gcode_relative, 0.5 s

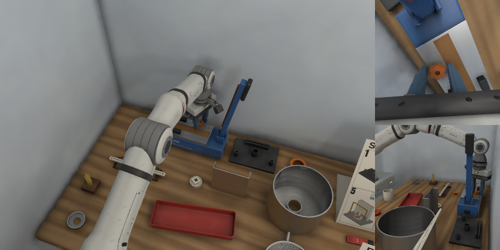R 774 -72 94, 0 0 -100, -88 47 0, 35. Camera -16 -270 1062, 61 19 -77, 29 -96 -1

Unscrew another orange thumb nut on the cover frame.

G91 G1 X0.0 Y0.0 Z0.0 A0.0 B0.0 C0.0 S0.0
